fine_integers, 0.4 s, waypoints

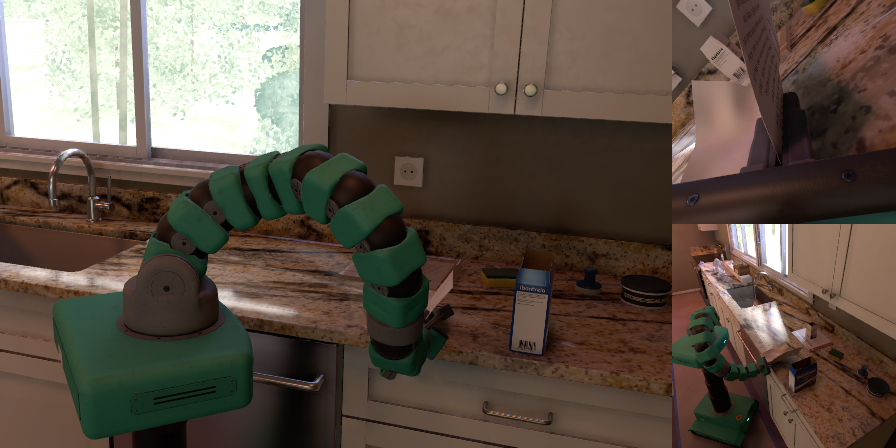R 568 -3 42, 71 71 -5, 59 -63 -50, 2. Camera -260 -1191 619, 44 86 -26, 89 -45 3
56778,-282,4172,-18045,-2377,-13678,167

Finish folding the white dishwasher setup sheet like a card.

56512,103,3972,-18210,-5409,-15701,0
